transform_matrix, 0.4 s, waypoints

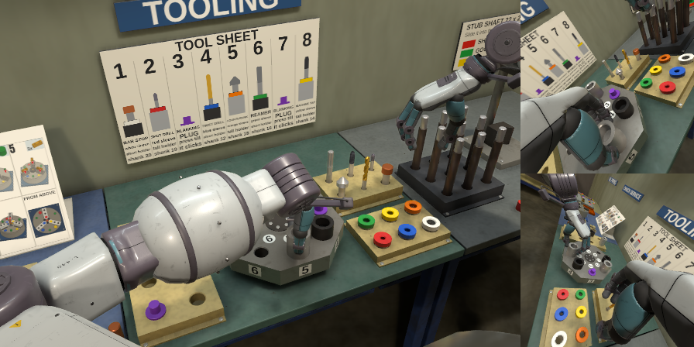R 721 -335 244, 1 0 -100, 55 84 1, 45, tips 22 25 153, 34 91 155, 9 91 154. L 688 4 113, 1 0 -100, -90 43 0, 44, tips 23 -26 153, 35 -91 155, 8 -90 154. Base. Camera 64 318 766, 77 -29 -57, -37 -93 -4
right matrix: -0.836 0.549 0.006 0.721 0.549 0.836 0.003 -0.335 -0.003 0.006 -1.000 0.244; gripper: 0.045; thumb: 0.022 0.025 0.153; index: 0.034 0.091 0.155; middle: 0.009 0.091 0.154
left matrix: -0.430 -0.903 0.006 0.688 -0.903 0.430 0.001 0.004 -0.004 -0.005 -1.000 0.113; gripper: 0.044; thumb: 0.023 -0.026 0.153; index: 0.035 -0.091 0.155; middle: 0.008 -0.090 0.154
base: 0.000 0.000 0.000

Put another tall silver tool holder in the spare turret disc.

right matrix: -0.836 0.549 0.006 0.722 0.549 0.836 0.003 -0.335 -0.003 0.006 -1.000 0.244; gripper: 0.046; index: 0.034 0.091 0.154
left matrix: -0.430 -0.903 0.003 0.687 -0.903 0.430 0.003 0.005 -0.004 -0.002 -1.000 0.110; gripper: 0.052; thumb: 0.022 -0.021 0.153; index: 0.035 -0.096 0.155; middle: 0.008 -0.096 0.154
